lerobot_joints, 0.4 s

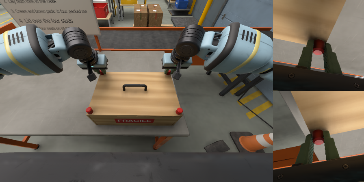R joints 117 38 -87 104 69 -84 67, 579 -168 142, 38 -1 -92, 1 100 0, 21. L joints 119 41 -90 106 69 -80 66, 580 184 140, 41 -1 -91, 1 100 0, 21. Torso joints 391. Base. Head 0 53. Camera 192 0 486, 60 0 -80, 0 -100 0
{"right_j1.pos": 117.2, "right_j2.pos": 38.0, "right_j3.pos": -86.8, "right_j4.pos": 103.5, "right_j5.pos": 69.4, "right_j6.pos": -84.0, "right_j7.pos": 66.8, "right_grip.pos": 19, "left_j1.pos": 118.9, "left_j2.pos": 41.3, "left_j3.pos": -89.8, "left_j4.pos": 105.5, "left_j5.pos": 69.0, "left_j6.pos": -79.9, "left_j7.pos": 65.7, "left_grip.pos": 19, "t1.pos": 390.6, "forward.pos": 0.0, "left.pos": 0.0, "turn_left.pos": 0.0, "pan.pos": 0.1, "tilt.pos": 53.0}

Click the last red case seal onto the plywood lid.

{"right_j1.pos": 117.5, "right_j2.pos": 37.6, "right_j3.pos": -86.4, "right_j4.pos": 102.8, "right_j5.pos": 70.8, "right_j6.pos": -85.1, "right_j7.pos": 66.0, "right_grip.pos": 0, "left_j1.pos": 119.2, "left_j2.pos": 41.0, "left_j3.pos": -89.3, "left_j4.pos": 104.9, "left_j5.pos": 70.6, "left_j6.pos": -80.9, "left_j7.pos": 64.9, "left_grip.pos": 0, "t1.pos": 390.5, "forward.pos": 0.0, "left.pos": -0.1, "turn_left.pos": 0.0, "pan.pos": 0.0, "tilt.pos": 53.0}
